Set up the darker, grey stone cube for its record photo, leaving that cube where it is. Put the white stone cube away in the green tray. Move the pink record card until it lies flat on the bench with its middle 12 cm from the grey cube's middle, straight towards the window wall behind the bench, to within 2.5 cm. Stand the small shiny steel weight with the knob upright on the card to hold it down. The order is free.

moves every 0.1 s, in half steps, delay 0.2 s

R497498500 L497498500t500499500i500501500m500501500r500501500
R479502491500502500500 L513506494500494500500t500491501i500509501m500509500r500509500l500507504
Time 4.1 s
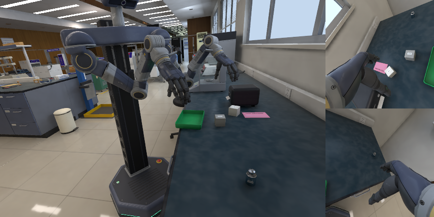C521 R513552404500600500554500416096t515488623i521606624m504606625r487607622l472604602e465555468 L587554482500600500445500584096t515512623i521394624m504394625r487393622l472396602e538562534

R452506475500506500500 L538516483500484500500t500488501i500513501m500512500r500512500l500509505
R426510460500510500500 L558526472500476500500t500485501i500514501m500512500r500512500l501509504
R412514452500514500500 L572532467500470500500t500487500i500512500m500512500r500512500l501510504
R405514447500514500500e492518481 L578538465500466497500t500489500i500510500m500512500r500512500l500508502
R405514447500514500500 L576544466500466497500t500494500i500502500m500502500r500507500l500507502
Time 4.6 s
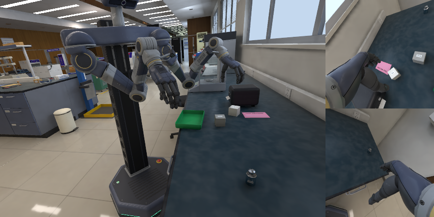C521 R499554397500600500548500412096t515488623i521606624m504606625r487607622l472604602e462559465 L600560476499600500432499574070t515495625i521412626m504409625r488408622l473407608e542562530

R405514450500514500500 L571552469500466497500t501482499i500508500m500504500r500504500l500505500
R403514448500514500500 L563558472499464498500t500496500i500502500m500502500
R405514447500514500500e503508463 L553566476499464498500t500487498i500508499m500507499e499512474
R405514447498514501500e506504461 L546576479500466497500t499508500i500498500m500502500e493516477
R405514450498514501500 L538582483500466497500e489520475
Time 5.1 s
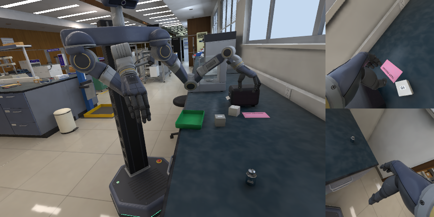C521 R473558382500600500536500407096t515488623i521606624m504606625r487607622l472604602e462563456 L618575468499600500412499548047t515481624i521420625m504417625r488417622l473415609e545564522

R405514450500514500500 L531584484500468497500
R405514447500514500500 L524572488500472497500
R405514447500514500500 L516556491499478498500
R403514448500514500500 L509532495499486498500
R405514450498514501500e501490428 L503510500
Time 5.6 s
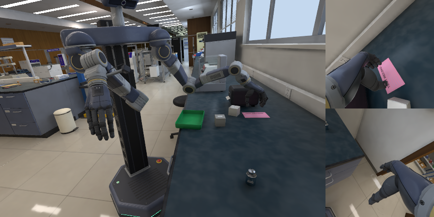C521 R448562367500600500524500403096t515488623i521606624m504606625r487607622l472604602e464563440 L627595464499600500403499523056t515489624i521418626m504418625r488417622l473415609e542568516

R406514449498514501500 L498500501
R409514449500514500500
R421512457500514500500
R439508468497510500500
R463504482
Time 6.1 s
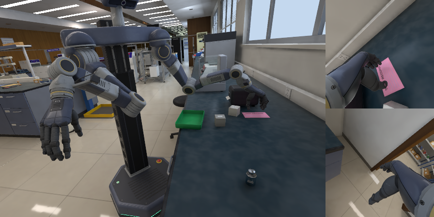C521 R424566354500600501511501401096t515488623i521606624m504606625r487607622l472604602e462560419 L628597464500600500402500521056t515489624i521418626m504418625r488417622l473415609e542569515

R484502493498502501500
hold
hold
R498498501
hold
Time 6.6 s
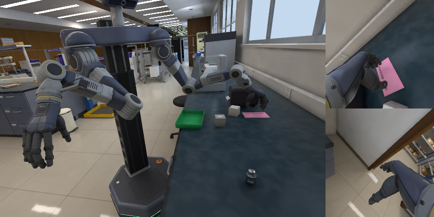C521 R419566351500600500509500400096t515488623i521606624m504606625r487607622l472604602e460560416 L628597464500600500402500521056t515489624i521418626m504418625r488417622l473415609e542569515

hold
L496496501
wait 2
L497502500
L499520498
L499540498
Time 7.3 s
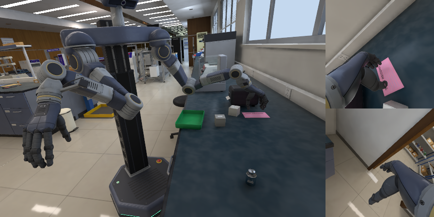C521 R419566351500600500509500400096t515488623i521606624m504606625r487607622l472604602e460560416 L627597464500600500402500521056t515489624i521418626m504418625r488417622l473415609e542569515

L500540500
L500528500
L498514501
hold
hold
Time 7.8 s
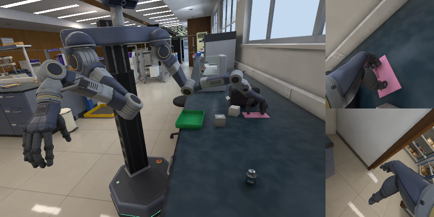C521 R419566351500600500509500400096t515488623i521606624m504606625r487607622l472604602e460560416 L628605464500600500402500521055t515489624i521418626m504418625r488417622l473415609e539571514

L498504501501500502500
hold
L496504498t501500500
L494504484
L489506465
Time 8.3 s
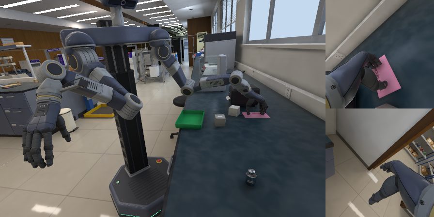C521 R419566351500600500509500400096t515488623i521606624m504606625r487607622l472604602e460560416 L628605464501600500402501521056t515489624i521418626m504418625r488417622l473415609e539571514

L480506449e508496485
L468506438m500499500e507498481
L457506434e500504479
L447506438t501500501
L436506447i501500499
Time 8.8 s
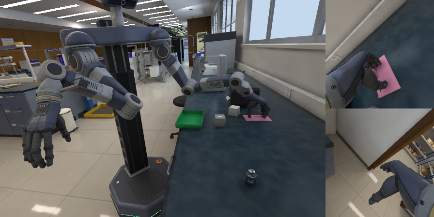C521 R419566351500600500509500400096t515488623i521606624m504606625r487607622l472604602e460560416 L622605450501600500402501521056t515488624i521417626m504417625r488417622l473415609e541571510

L430506458
R498500501 L429506469
L429506479t502503500i500500501
L439506487m500501500
L452504493t502504500e474512504
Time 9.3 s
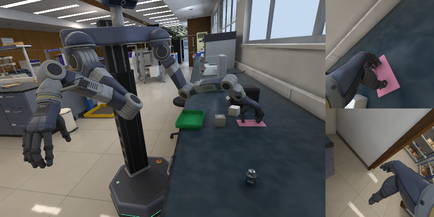C521 R419566351500600500509500400096t515488623i521606624m504606625r487607622l472604602e460560416 L605605440500600500402500521054t514486625i522417625m504417625r488417622l473415609e534576506

L473494499
L491484502t501504500i499501500
L500484503t499500500
hold
L497496500
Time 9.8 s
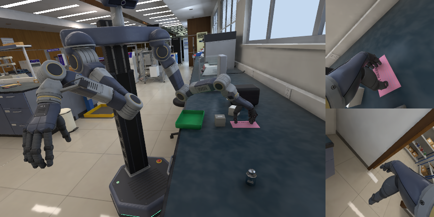C521 R419566351500600500509500400096t515488623i521606624m504606625r487607622l472604602e460560416 L599603439500600500402500521057t516490625i521418626m504418625r488417622l473415609e531577506

hold
L500492500t500502500i500497500m500497500r500497500l500497500
L497466497
L492438488500502500500m500497500r500498500
L481432459500510500500
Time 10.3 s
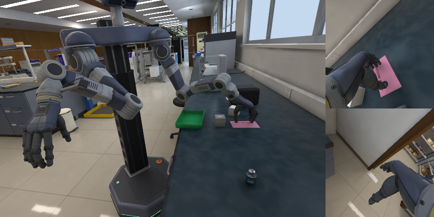C521 R419566351500600500509500400096t515488623i521606624m504606625r487607622l472604602e460560416 L599600439500600500402500521060t515491625i521416626m504416625r488415622l472413609e533576506

L470442431500516500500
L460468413500518500500e546472461
L456488406500518500500
L455498401500520500500
L455498401500522500500
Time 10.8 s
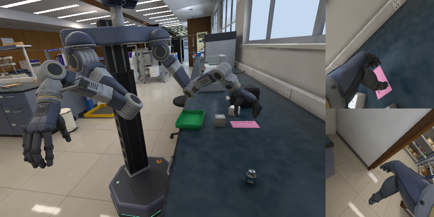C521 R419566351500600500509500400096t515488623i521606624m504606625r487607622l472604602e460560416 L592588422500600501405500532061t515491625i521415626m504415625r488414622l472412609e543571500

L455498401497522500500
L455498401497520500500e519472439
L455498401500520500500e516468436
L455498401500522500500e510468431
L455498401497520500500e501468431
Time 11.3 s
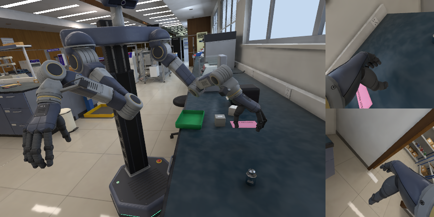C521 R419566351500600500509500400096t515488623i521606624m504606625r487607622l472604602e460560416 L579588392500600501414499552061t515491625i521415626m504415625r488414622l472412609e549562480

L456498403497520500500e496464430
L456498403499522498500e490462427
L456498403499522498500e483460425
L458498405497520500500e476458423
L460498408497518500500e470456425
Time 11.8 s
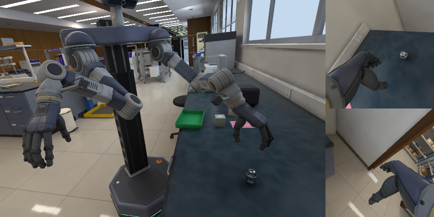C521 R419567351500600500509500400096t515488623i521606624m504606625r487607622l472604602e460560416 L569588367500600501425500566061t515491625i521415626m504415625r488414622l472412609e549554464

L467498428497514500500
L477498449499512498500
L489498475
hold
L500500503498500501500
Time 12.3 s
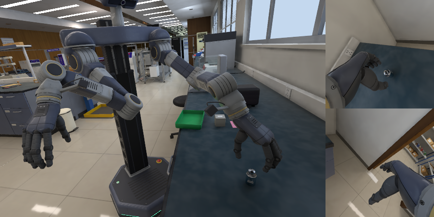C521 R419567351500600500509500400096t515488623i521606624m504606625r487607622l472604602e460560416 L560588347500600501436500576061t515491625i521415626m504415625r488414622l472412609e541543446

hold
hold
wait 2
L501498504
L503500503
hold
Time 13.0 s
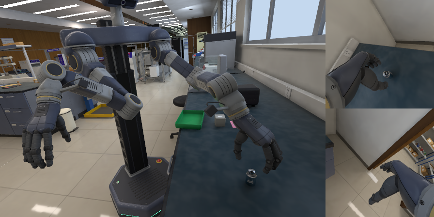C521 R419567351500600500509500400096t515488623i521606624m504606625r487607622l472604602e460560416 L560588347500600500436500576061t515491625i521415626m504415625r488414622l472412609e541543446

hold
hold
L498528504t500492500i500507500m500508500r500508500l500509500
L498556504t500488500i500511500m500512500r500512500l500513500
L497560503i500511500m500512500r500512500l500512500
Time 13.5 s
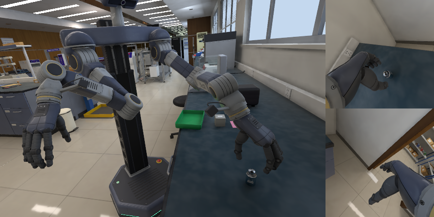C521 R419567351500600500509500400096t515488623i521606624m504606625r487607622l472604602e460560416 L560589347500600500436500576061t515491625i521415626m504415625r488414622l472413609e541543446

L498542501t500489500i500513500m500512500r500512500l500512500
L500522503t500490500i500512500m500512500r500512500l500505500
Lt500490500i500507500m500505500r500505500l500505500
Lt500495500i500501500m500504500r500504500l500504500
Lt500496499i500505499m500501500r500506500l500508500
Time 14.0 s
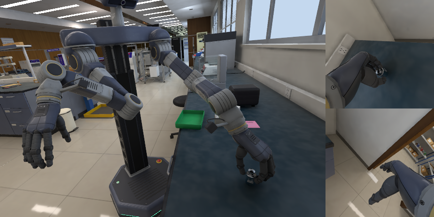C521 R419567351500600500509500400096t515488623i521606624m504606625r487607622l472604602e460560416 L560601347500600500436500576025t515474625i521434626m504435625r487434622l472431609e538547446

Lt501489496i500510497m500503499l500507500
Lt501482494i500513496m500505498
Lt501484495i500511497m500504498
Li499511497m500505499r500502500l500501500
hold
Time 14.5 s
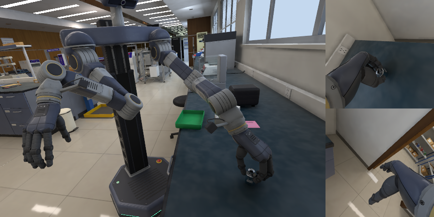C521 R419567351500600500509500400096t515488623i521606624m504606625r487607622l472604602e460560416 L560601347500600500436500576020t515471624i521435626m504436625r488441622l472439609e538547446

Lt502485496
Lt502486496i500511497
Lt502488496i500510497m501504498
Lt501489497i500509497m501503498
Lt501490498i499508498m500503499
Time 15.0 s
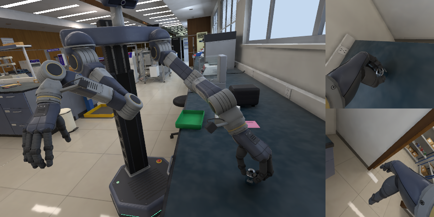C521 R419567351500600500509500400096t515488623i521606624m504606625r487607622l472604602e460560416 L560601347500600500436500576020t515472624i521435626m504437625r488442622l472440609e538547446

Lt501489497i499508498
Lt501487497i499509498m500503499
hold
Lt501489498
L501482507t501490498i500508498
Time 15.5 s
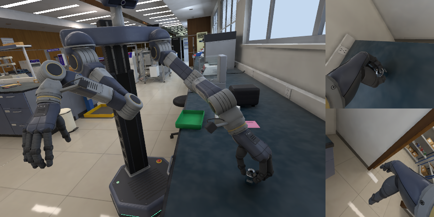C521 R419567351500600500509500400096t515488623i521606624m504606625r487607622l472604602e460560416 L560601347500600500436500576021t515472624i521435626m504437625r488442622l472440609e538547446

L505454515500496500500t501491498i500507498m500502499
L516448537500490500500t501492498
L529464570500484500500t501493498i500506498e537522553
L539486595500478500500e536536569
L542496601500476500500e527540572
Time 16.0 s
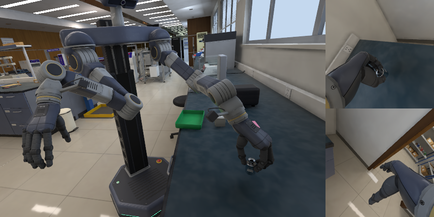C521 R419567351500600500509500400096t515488623i521606624m504606625r487607622l472604602e460560416 L564592355500600500430500572021t515473625i521436626m504437625r488442622l472440609e544549453

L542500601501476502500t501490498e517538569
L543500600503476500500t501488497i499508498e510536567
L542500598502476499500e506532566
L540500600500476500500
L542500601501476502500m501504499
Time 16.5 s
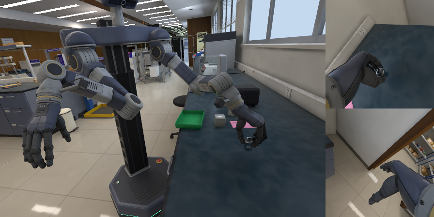C521 R419567351500600500509500400096t515488623i521606624m504606625r487607622l472604602e460560416 L575592382500600499416501554021t515472624i521436626m504436625r488442622l472440609e548560473

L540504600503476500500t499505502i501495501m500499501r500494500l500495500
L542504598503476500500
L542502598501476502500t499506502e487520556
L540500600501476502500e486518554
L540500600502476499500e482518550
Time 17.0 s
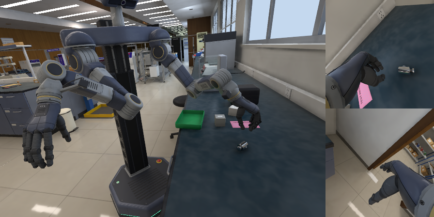C521 R419566351500600500509500400096t515488623i521606624m504606625r487607622l472604602e460560416 L586592406500600500407500536015t515468624i521438625m504437625r488437622l472436609e546567487

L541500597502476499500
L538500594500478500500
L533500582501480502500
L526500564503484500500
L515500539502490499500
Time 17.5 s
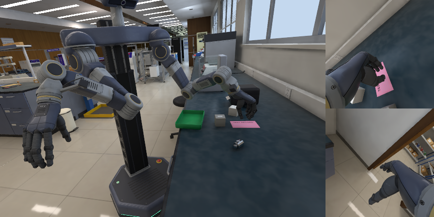C521 R419566351500600500509500400096t515488623i521606624m504606625r487607622l472604602e460560416 L598593434500600500401500513017t515469624i521437625m504437625r488436622l472435609e539573502

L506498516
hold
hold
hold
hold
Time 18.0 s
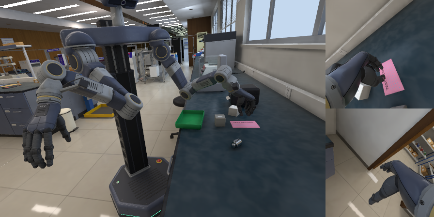C521 R419566351500600500509500400096t515488623i521606624m504606625r487607622l472604602e460560416 L600593439500600500400500509017t515469624i521437625m504437625r488436622l472435609e537574504

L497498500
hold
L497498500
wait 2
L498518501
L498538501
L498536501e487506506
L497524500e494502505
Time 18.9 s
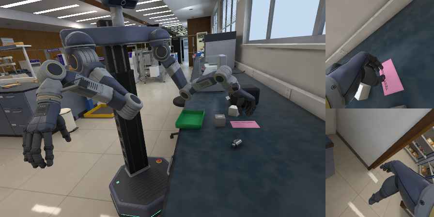C521 R419566351500600500509500400096t515488623i521606624m504606625r487607622l472604602e460560416 L600594439500600500400500509017t515469624i521437625m504437625r488436622l472435609e537574504

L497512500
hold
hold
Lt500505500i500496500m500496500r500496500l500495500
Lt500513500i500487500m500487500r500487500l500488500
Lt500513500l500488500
